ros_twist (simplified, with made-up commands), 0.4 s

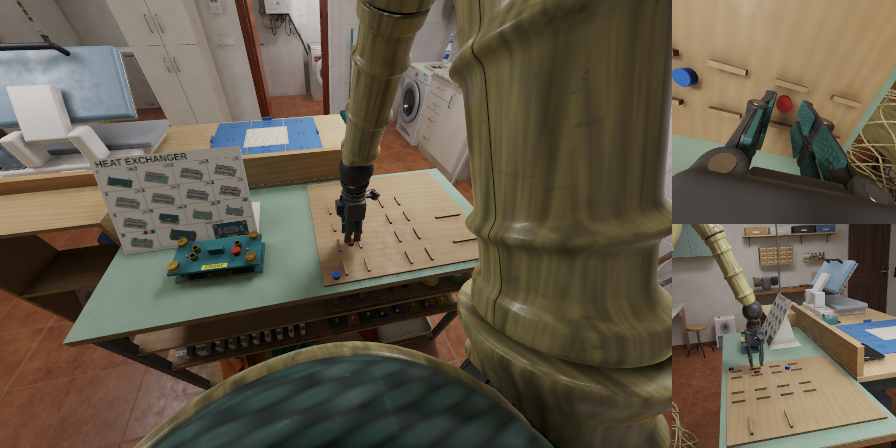R 565 -231 65, -2 1 -100, -99 16 2, 31. Base. Head -19 46. Camera 126 -27 597, 66 -23 -71, -33 -94 0

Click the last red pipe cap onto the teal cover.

twist: {linear: {x: 0.001, y: -0.003, z: -0.070}, angular: {x: 0.00, y: 0.00, z: -0.14}}
gripper: {position: 0.031}
cmd_vel: {linear: {x: 0.000, y: 0.000}, angular: {z: 0.000}}
head: {pan: 0.00, tilt: 0.00}
